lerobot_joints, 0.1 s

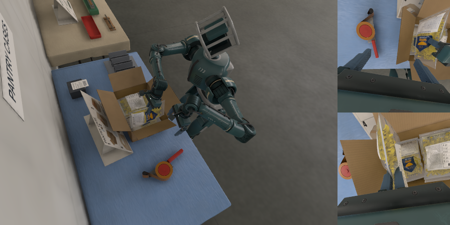R joints 101 -11 -89 69 81 -86 73, 486 150 259, 34 5 -94, 13 -99 -1, 6. L joints 140 76 -112 111 110 -93 38, 404 338 360, 26 -17 -95, 1 -98 18, 110. Torso joints 366. Base. Camera 706 829 1240, -28 -52 -81, -94 33 11
{"right_j1.pos": 100.6, "right_j2.pos": -10.6, "right_j3.pos": -88.9, "right_j4.pos": 69.5, "right_j5.pos": 81.2, "right_j6.pos": -86.5, "right_j7.pos": 72.9, "right_grip.pos": 6, "left_j1.pos": 139.5, "left_j2.pos": 76.1, "left_j3.pos": -111.7, "left_j4.pos": 111.4, "left_j5.pos": 109.7, "left_j6.pos": -92.6, "left_j7.pos": 38.3, "left_grip.pos": 100, "t1.pos": 365.7, "forward.pos": 0.0, "left.pos": 0.0, "turn_left.pos": 0.0}

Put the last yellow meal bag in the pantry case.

{"right_j1.pos": 96.5, "right_j2.pos": -10.3, "right_j3.pos": -93.2, "right_j4.pos": 71.3, "right_j5.pos": 78.3, "right_j6.pos": -82.0, "right_j7.pos": 75.2, "right_grip.pos": 6, "left_j1.pos": 139.6, "left_j2.pos": 76.1, "left_j3.pos": -111.7, "left_j4.pos": 111.4, "left_j5.pos": 109.7, "left_j6.pos": -92.7, "left_j7.pos": 38.3, "left_grip.pos": 100, "t1.pos": 365.7, "forward.pos": 0.0, "left.pos": 0.1, "turn_left.pos": 0.0}
